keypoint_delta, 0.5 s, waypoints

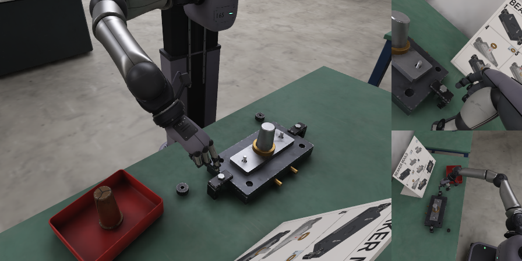R 19 426 424, 19 97 17, 68 -1 -73, 45, tips 12 0 105, 13 78 106, 6 37 62, -8 34 55. Base. Camera 515, 0 64 77, 100 -1 0

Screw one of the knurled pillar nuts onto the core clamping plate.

R478537499450507462459508458t500499500i500500500m500500499r500500499 B500500500
